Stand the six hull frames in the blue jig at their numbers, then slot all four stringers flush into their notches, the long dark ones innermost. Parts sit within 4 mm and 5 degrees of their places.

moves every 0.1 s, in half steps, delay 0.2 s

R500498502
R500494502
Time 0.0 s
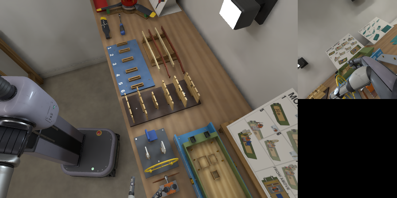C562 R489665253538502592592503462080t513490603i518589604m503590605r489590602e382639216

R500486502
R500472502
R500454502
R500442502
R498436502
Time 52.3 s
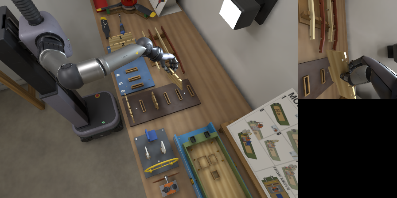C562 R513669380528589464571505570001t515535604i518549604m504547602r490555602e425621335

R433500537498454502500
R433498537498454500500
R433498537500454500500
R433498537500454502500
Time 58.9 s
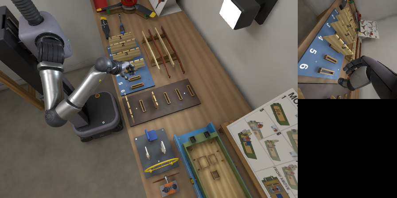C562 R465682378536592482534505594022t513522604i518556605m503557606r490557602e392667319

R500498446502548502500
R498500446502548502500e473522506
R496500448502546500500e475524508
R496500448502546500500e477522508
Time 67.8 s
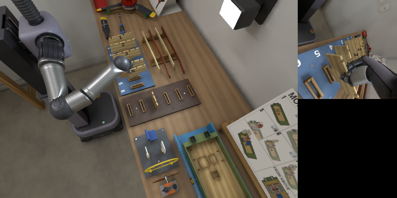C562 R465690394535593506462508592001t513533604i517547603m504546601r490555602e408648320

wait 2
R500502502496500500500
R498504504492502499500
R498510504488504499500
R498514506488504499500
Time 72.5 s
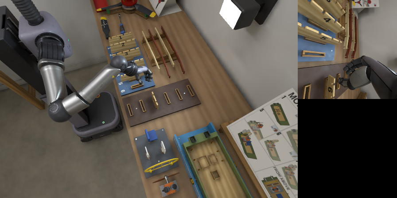C562 R486682370524592468565509575021t513523605i518557605m503557605r490557602e405651319

R533520467500546494500
R531524468502544494500
R529526470502540496500
R526526474502536496500
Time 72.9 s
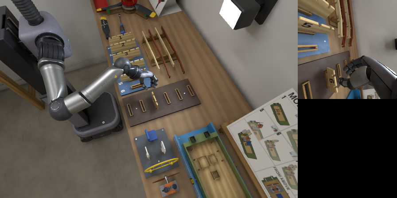C562 R492685364517591463583506555021t513523605i518557605m503557605r490557602e408648320

R522524480500528498500
R515522485500522498500
R507518493
R502514498500506498500
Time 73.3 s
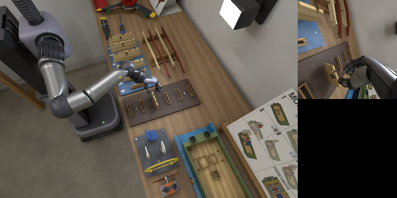C562 R495690359512591461592505538021t513523605i518557605m503557605r490557602e410645321

R500508500
R500504502
R500502502
hold
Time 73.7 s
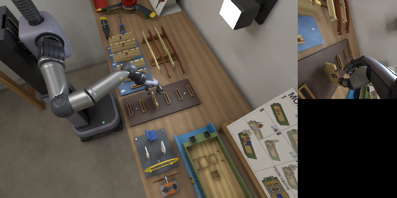C562 R496692359511591461593504536021t513523605i518557605m503557605r490557602e411645321

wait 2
R498504502
R498510502
R498522502
R500532502
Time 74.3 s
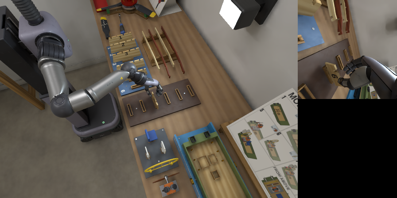C562 R496692359511591461593504536021t513523605i518557605m503557605r490557602e411645321

R500540502
R500540502
R500532502
R500522502
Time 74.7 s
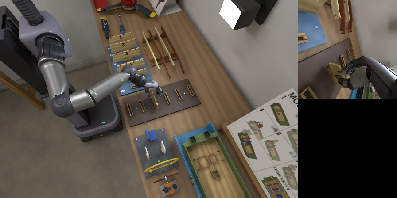C562 R496698359511591461593504536021t513523605i518557605m503557605r490557602e412644321

hold
hold
R498500502
hold
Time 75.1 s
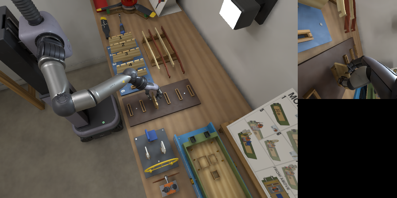C562 R496702359511591461593504536021t513523605i518557605m503557605r490557602e412644322

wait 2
Rt500506500i500497500m500497500r500498500
Rt500508499i501494498m500494497
Rt500509499i501494499m500494498
Rt501509498i500494498m501494497
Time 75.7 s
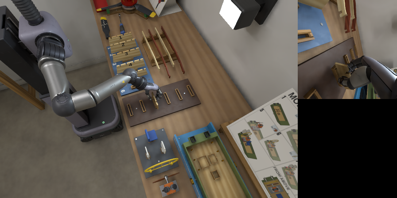C562 R496702359511591461593504536014t513527605i518554605m503554605r490556602e412644322

Rt501509498i500495499m501495498
Rt502509498i500495499m500495498
Rt501509498i500495499m500495498
Rt501510497i499495498m500495497
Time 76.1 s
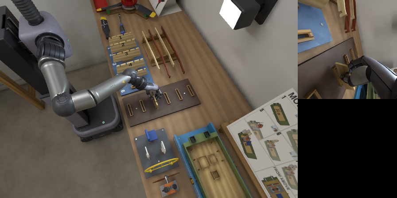C562 R496702359511591461593504536002t514534604i518549604m504549602r490555602e412644322

Rt500512495
hold
hold
hold
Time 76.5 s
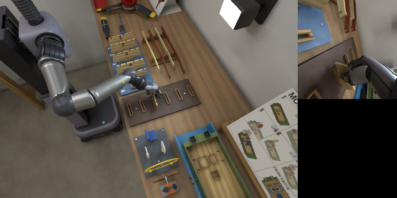C562 R496702359511591461593504536001t514535604i518549603m503548602r490555602e412644322

R500494502
R500486502
R500472504500498500500
R498458504500494500500
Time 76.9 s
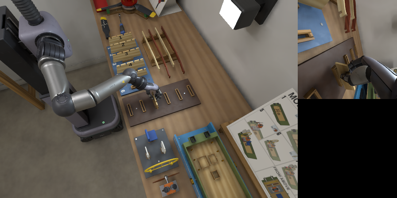C562 R496701359511591461593504536001t514535603i518549603m503548602r490555602e412644321

R491448507500488500500
R487446511500480500500
R481456514498468500500
R476466518498460502500
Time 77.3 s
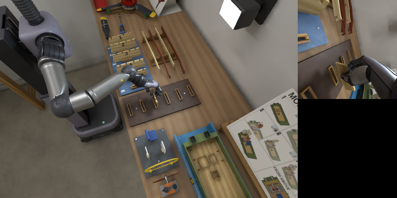C562 R495694360514592462591504542001t514535603i518550603m503548602r490555602e410646320

R472482520498456502500
R472490522498454502500
R472496522498454500500
R472498522500452500500e474540498
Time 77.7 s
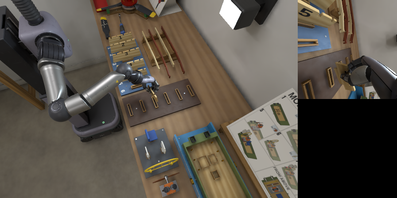C562 R491690363522591465578505563001t514535603i518550603m503548602r490555602e405652319

R472498522500452502500
R472500522500452502500
R472498522498452502500
R472500520498452500500
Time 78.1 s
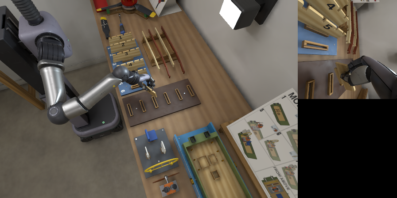C562 R487690367530591473557506582001t514535603i518550603m503548602r490555602e401658318

R472498520498452502500
R472500520498452502500
R474498522498452502500
R474500522498454502500
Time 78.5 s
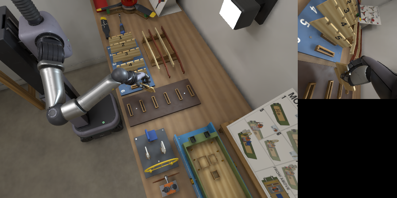C562 R482689370537591481532507595001t514535603i518550603m503548602r490555602e399660318

R474500520500454502500
R472500520500452500500
R472502520500452500500
R472502522498452500500
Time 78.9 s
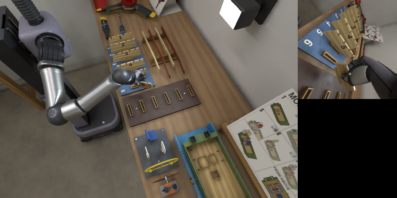C562 R478690374540591491504508600001t514535603i518550603m503548602r490555602e399660318

R472502522498454502500
R474502524498456502500
R474508522500462502500
R476512520500470502500
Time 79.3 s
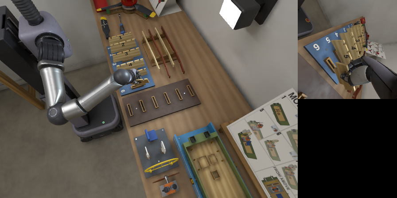C562 R473690378540591502476508597001t514535603i518550604m503548602r490555602e401658318

R479518516500480500500e502506502
R485520513500488500500e500510502
R491518509
R496512506
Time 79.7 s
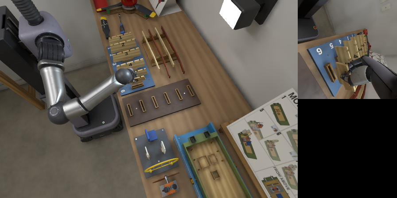C562 R470693381539592508462508592001t514535603i518550604m503548602r490555602e401658319

hold
R500502502
hold
hold
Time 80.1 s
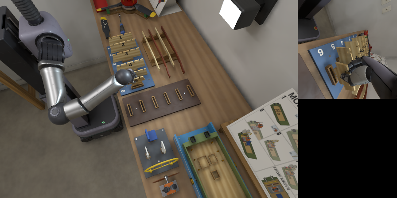C562 R469695381539592508462508592001t514535603i518550604m503548602r490555602e401658319

hold
R500502500498498500500
R500506500496498502500
R500510500494496502500
R500514502494496502500
R500516502
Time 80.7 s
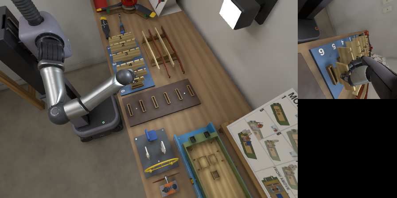C562 R469696381539592507461510591001t514535603i518550604m503548602r490555602e402657319

R500516502496498502500
R500516502
R500518502
R500518502
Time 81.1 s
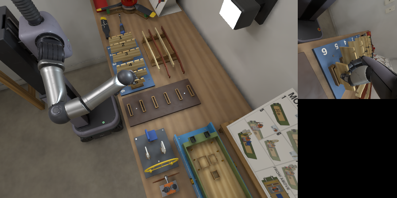C562 R469699381538592505459512591001t514535603i518550604m503548602r490555602e403656319

R500520502
R500516502
R500512502
hold
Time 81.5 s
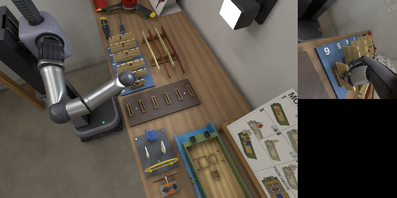C562 R470702381538592505459512591001t514535603i518550603m503548601r490555602e403655319

hold
R500504500
hold
hold
hold
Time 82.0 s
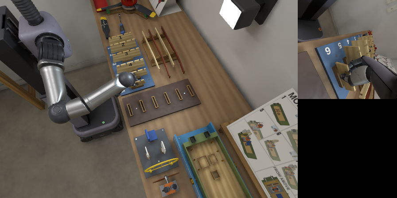C562 R470702381538592505459512591001t513535603i518550603m503548601r490555602e403656319

hold
Rt500506498i500497499m500498499
R500502502t500499500i500499500m500499500
R500496502t500498500i500502500m500502500r500502500
R500486502t500498500i500503500m500503500r500503500
R500466502t500497500i500504500m500504500r500505500
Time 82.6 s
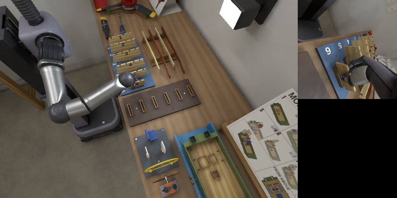C562 R469703381538592505459512591004t513533604i518550604m503548601r490555602e403656319

R500450502i500503500r500502500
R500434506500504500500t500492500i500503501m500503502r500499500
R501428512500506500500t500492501m500503503
R504430524500514498500m500503503
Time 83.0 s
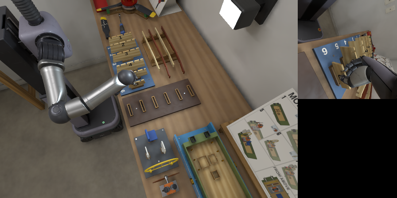C562 R470695381538592505460512591011t513529604i518554604m503552602r490559602e404655319

R509438539500522498500i500501501m500502502
R512452553502532498500m500502501
R515464563502540498500t500499500
R516478570502544498500
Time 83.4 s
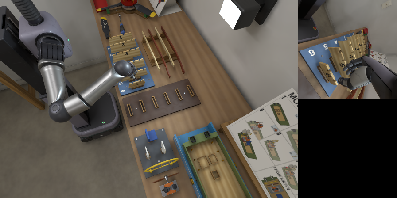C562 R471685386539592501470512595020t513523605i518556605m503556605r490557602e407651319

R516488574500544496500
R516494574502544496500
R516496574502546496500
R518498574502546496500
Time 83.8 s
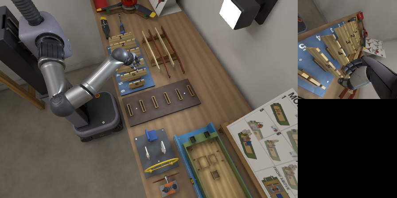C562 R474682397539592491496512599021t513522605i518556605m503556605r490557602e413640322

R518500574502546496500
R518500576502544496500
R516500576502544498500
R516498576502544496500
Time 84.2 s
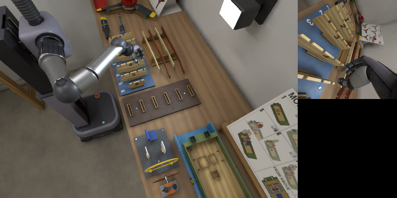C562 R477682409537591481523511597021t513522605i518556605m503556605r490557602e422625331

R516498574502546496500
R518498574504546496500
R518500574504546496500
R518500574504546496500
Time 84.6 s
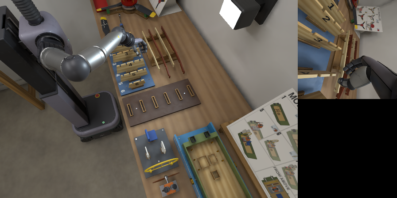C562 R480682421532591472548509587021t513522605i518556605m503556605r490557602e432614347

R516500574502546496500
R516500574502546496500
R516504574502546496500
R518510572502546496500
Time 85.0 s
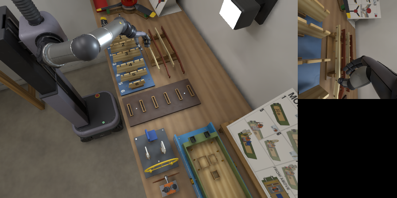C562 R483682434525591466570507571021t513522605i518556605m503556605r490557602e439609365

R516518572502544496500
R517524568502542498500
R513526561502536498500
R510526547500530498500
